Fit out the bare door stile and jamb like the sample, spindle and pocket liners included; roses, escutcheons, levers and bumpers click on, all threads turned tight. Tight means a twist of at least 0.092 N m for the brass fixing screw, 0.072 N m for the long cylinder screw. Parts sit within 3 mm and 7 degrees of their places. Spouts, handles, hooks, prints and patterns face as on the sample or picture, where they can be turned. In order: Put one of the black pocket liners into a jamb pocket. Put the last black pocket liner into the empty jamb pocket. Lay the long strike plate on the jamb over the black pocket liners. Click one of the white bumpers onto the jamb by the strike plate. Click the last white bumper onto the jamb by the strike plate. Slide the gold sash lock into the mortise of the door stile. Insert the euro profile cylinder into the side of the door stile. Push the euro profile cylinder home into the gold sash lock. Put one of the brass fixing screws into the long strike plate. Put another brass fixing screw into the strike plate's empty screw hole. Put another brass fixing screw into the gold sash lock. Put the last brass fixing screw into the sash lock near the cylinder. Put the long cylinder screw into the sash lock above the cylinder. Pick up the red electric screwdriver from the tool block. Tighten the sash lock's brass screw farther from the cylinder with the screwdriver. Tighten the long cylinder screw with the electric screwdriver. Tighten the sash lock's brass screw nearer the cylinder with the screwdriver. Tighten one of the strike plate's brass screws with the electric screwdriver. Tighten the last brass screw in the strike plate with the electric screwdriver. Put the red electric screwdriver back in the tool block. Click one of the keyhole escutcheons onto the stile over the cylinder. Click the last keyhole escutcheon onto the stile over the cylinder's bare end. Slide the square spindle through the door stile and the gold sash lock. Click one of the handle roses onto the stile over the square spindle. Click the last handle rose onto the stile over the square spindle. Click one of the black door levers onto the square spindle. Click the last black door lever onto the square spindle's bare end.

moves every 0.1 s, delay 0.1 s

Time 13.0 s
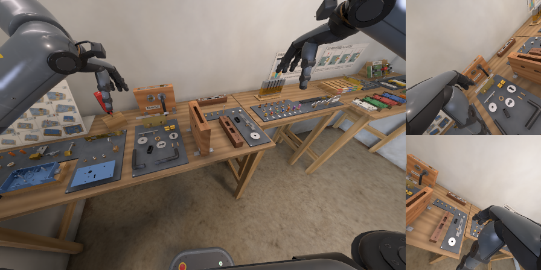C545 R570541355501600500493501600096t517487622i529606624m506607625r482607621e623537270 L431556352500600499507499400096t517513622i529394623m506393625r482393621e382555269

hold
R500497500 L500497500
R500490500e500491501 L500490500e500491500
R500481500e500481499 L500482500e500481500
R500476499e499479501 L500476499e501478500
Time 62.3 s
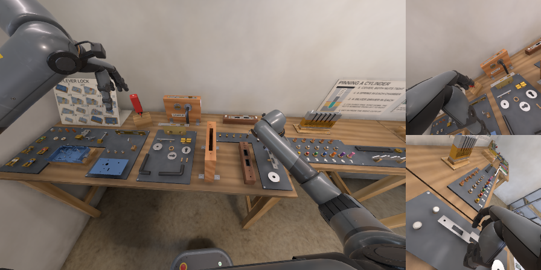C545 R595639361484599498598515488021t518520608i526572609m506544575r487540567e599601278 L431556352500600499507499400096t517513622i529394623m506393625r482393621e382555269

R506502499499511501500e509485507
R503501499499507501500e505491504
R501500500499504501500
R500500500500502500500
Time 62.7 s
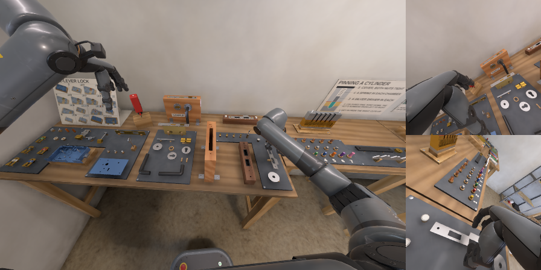C545 R597640360483599498594516471021t518520608i526572609m506544575r487540567e603594281 L431556352500600499507499400096t517513622i529394623m506393625r482393621e381555269

hold
hold
hold
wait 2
R500506500500500501500
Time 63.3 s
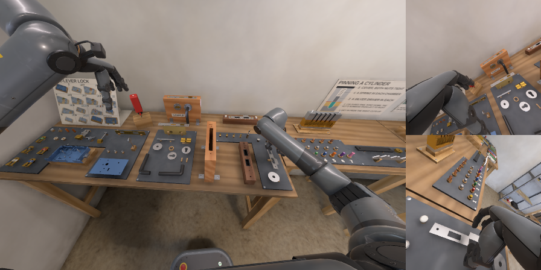C545 R597640361483599499594516469021t518520608i526572609m506544575r487540567e603594281 L431556352500600499507499400096t517513622i529394623m506393625r482393621e382555269

R500512500499501502500
R500517500
R499518500499500501500
R499516499500500501500
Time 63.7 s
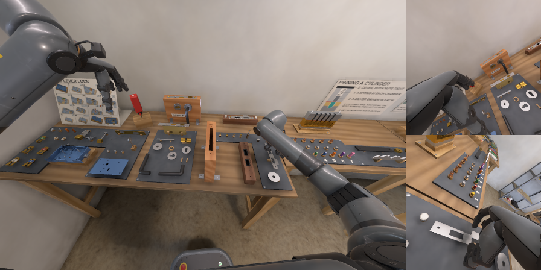C545 R597645361481598498593517468021t518520608i526572609m506544575r487540567e602595281 L431556352500600499507499400096t517513622i529394623m506393625r482393621e382555269

R499511500
R500506500
R500502500
hold
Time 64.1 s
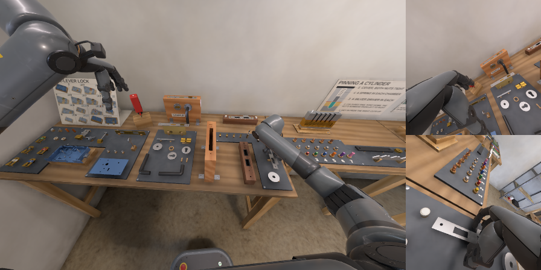C545 R597650361480598498593518468021t518520608i526572609m506544575r487540567e601596281 L431556352500600499507499400096t517513622i529394623m506393625r482393621e382555269

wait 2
R500501500
R499502500
R499503500
R499503500
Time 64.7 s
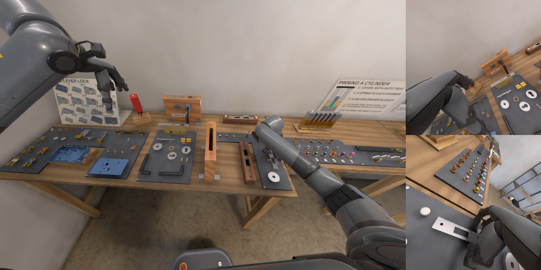C545 R596651361480598498593518468021t518520608i526572609m506544575r487540567e601596281 L431556352500600499507499400096t517513622i529394623m506393625r482393621e382555269

hold
R500500500
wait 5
Rt500501500i500499500
R500500499t500505500i500495500
hold
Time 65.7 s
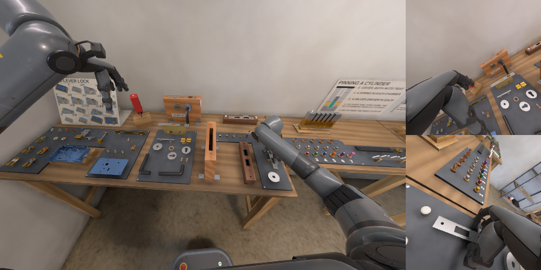C545 R596651361480598498593518468021t518520608i526572609m506544575r487540567e600597281 L431556352500600499507499400096t517513622i529394623m506393625r482393621e382555269

Ri500495500
Rt500502500i500495500
Ri500495500
Rt500502500i500495500
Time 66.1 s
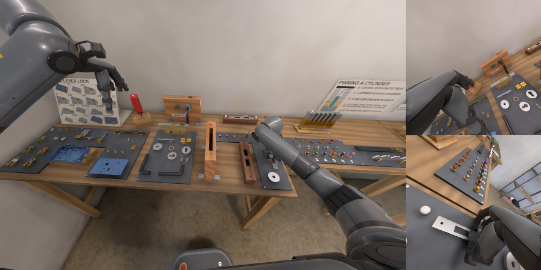C545 R596651360480598498593518468013t518525608i526566609m506544575r487540567e601597281 L431556352500600499507499400096t517513622i529394623m506393625r482393621e382555269

Rt500503500i500495500
Rt500500499i500499500
Rt500502499i500497498m500500499r500500499
R499501500t500504498i500495497m500500497r500500497
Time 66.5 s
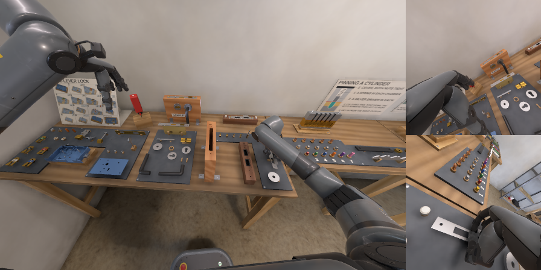C545 R596651360480598498593518468011t518526608i525562610m506544575r487540567e601597281 L431556352500600499507499400096t517513622i529394623m506393625r482393621e382555269

R500502500
R500502500m500500497r500500497
Rm500500497r500500497
Rm500500497r500500497
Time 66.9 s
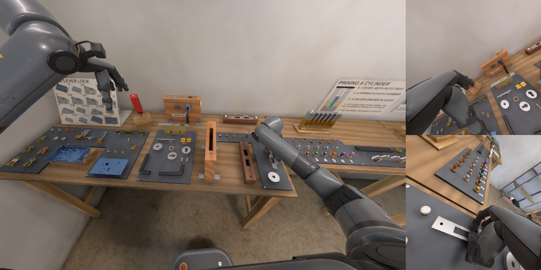C545 R596651361480598498593518468010t517526608i525563609m506544572r487540564e601597281 L431556352500600499507499400096t517513622i529394623m506393625r482393621e382555269

hold
Rm500500497r500500497
hold
hold
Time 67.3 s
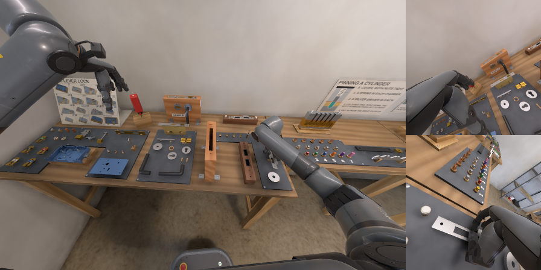C545 R596651361480598498593518469010t517527608i525563609m506544568r487540560e601597281 L431556352500600499507499400096t517513622i529394623m506393625r482393621e382555269

R500497500m500500497r500501498
R500491500
R500485500
R500482500500499500500m500501498r500501499
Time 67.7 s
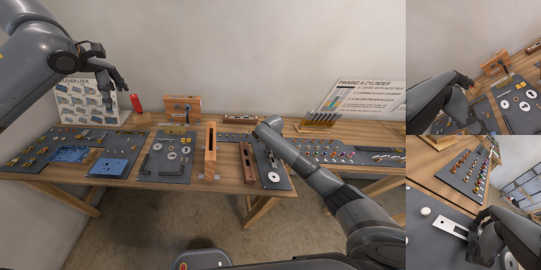C545 R596649360480598498593518468010t517527608i525563609m506544565r487541558e601596281 L431556352500600499507499400096t517513622i529394623m506393625r482393621e382555269

R498481499500496500500
R496482499501492499500
R494488499501487498500
R493494499502483498500
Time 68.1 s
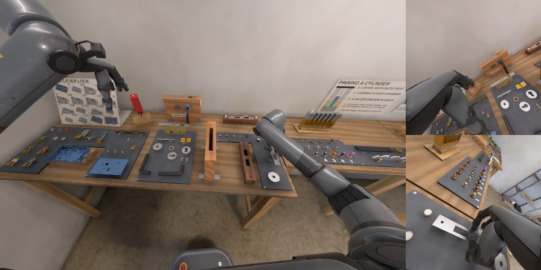C545 R595642360481598497596517477011t517527608i525563609m506545564r487542557e603595280 L431556352500600499507499400096t517513622i529394623m506393625r482393621e382555269

R493497499502481499500
R493497498502481499500
R492496498502481498500e512492492
R492496498502482498500
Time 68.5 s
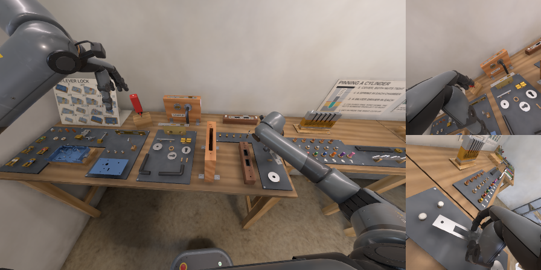C545 R592640360485599495599515504011t517527608i525563609m506545563r487542557e607593277 L431556352500600499507499400096t517513622i529394623m506393625r482393621e382555269

R492496499502482499500
R492496499502481499500
R492497498502481498500
R492496498502482498500
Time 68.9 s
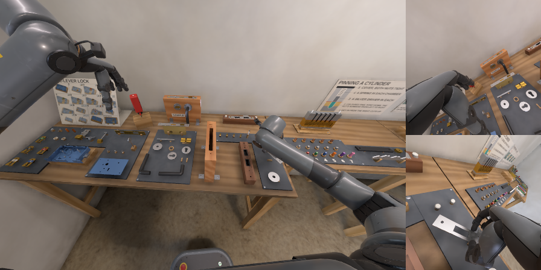C545 R589639359489599494594512532011t517527608i525563609m506545563r487542557e611590273 L431556352500600499507499400096t517513622i529394623m506393625r482393621e382555269

R492496498502482499500
R492496499503481499500
R492496499503481499500
R493497498502482498500
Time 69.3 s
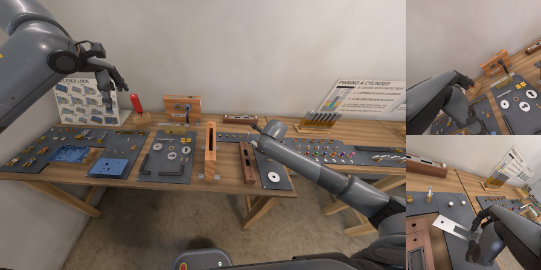C545 R585637359493600495582509557011t517527608i525563609m506545563r487542557e615587269 L431556352500600499507499400096t517513622i529394623m506393625r482393621e382555269

R493496498502482498500e510488492
R492497498502481499500e510487492
R492496498502481499500e509488491
R492496498502481499500e508489491
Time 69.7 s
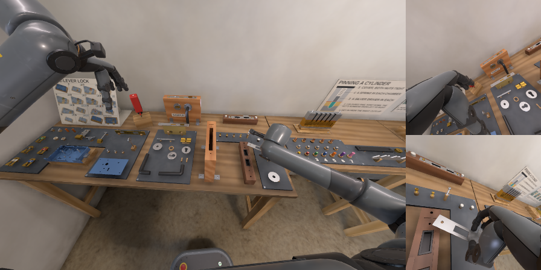C545 R582636358497600496563505578011t517527608i525563609m506545563r487542557e619583266 L431556352500600499507499400096t517513622i529394623m506393625r482393621e382555269

R492496498502482499500e507489492
R492497499502482499500e507489492
R493498499502481499500e507488492
R493498498502481499500e506488493
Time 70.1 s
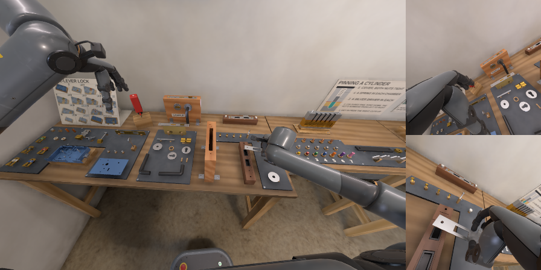C545 R579635358500600498539502592011t517527608i525563609m506545563r487542557e622578262 L431556352500600499507499400096t517513622i529394623m506393625r482393621e382555269

R492498498501481500500e506488494
R493499498501481500500e505488495
R493499499501482500500e505487496
R492499499501482501500
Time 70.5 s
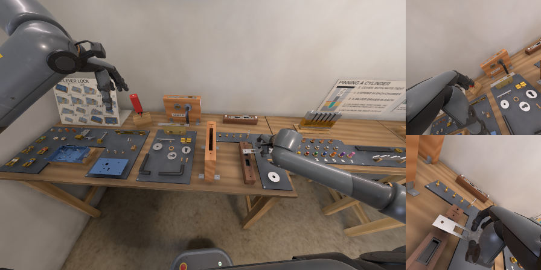C545 R576634357501600500512500599011t517527608i525563609m506545563r487542557e625573260 L431556352500600499507499400096t517513622i529394623m506393625r482393621e382555269

R492499498500481501500
R493499498500481500500
R493499499500481500500
R493500499500481501500
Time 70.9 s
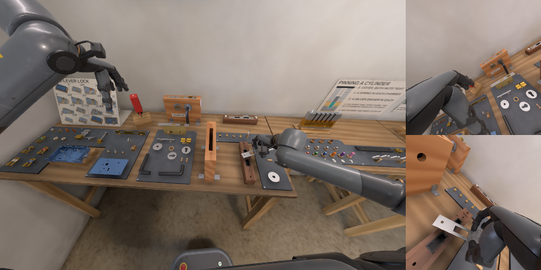C545 R572634356501600500484500599011t517527608i525563609m506545563r487542557e626568259 L431556352500600499507499400096t517513622i529394623m506393625r482393621e382555269

R493500499500481501500
R493500499501482500500
R492499499501482500500
R492499498500481501500
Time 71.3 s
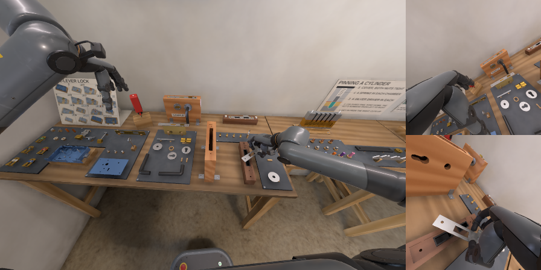C545 R569634356500600501457499590011t517527608i525563609m506545563r487542557e627563261 L431556352500600499507499400096t517513622i529394623m506393625r482393621e382555269

R493499498500481501500
R493500498500481500500
R493499499500481500500
R492499499500481500500
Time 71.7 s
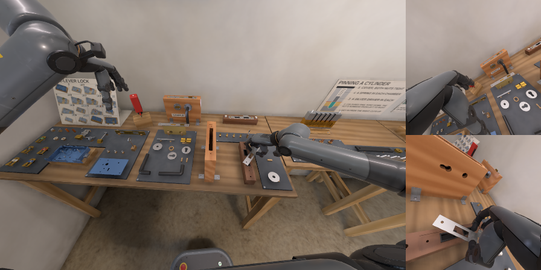C545 R566634355499600501436499577011t517527608i525563609m506545563r487542557e626560264 L431556352500600499507499400096t517513622i529394623m506393625r482393621e382555269

R492499499500481500500
R492500498500481500500
R493500498500481500500
R493501498500481501500
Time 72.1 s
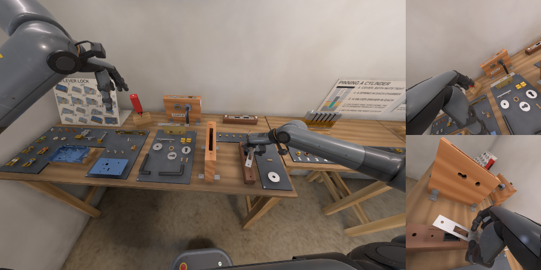C545 R562634355498600500415499553011t517527608i525563609m506545563r487542557e625561268 L431556352500600499507499400096t517513622i529394623m506393625r482393621e382555269

R493504499500483501500
R494509499500486500500
R497512499500491500500
R499512500
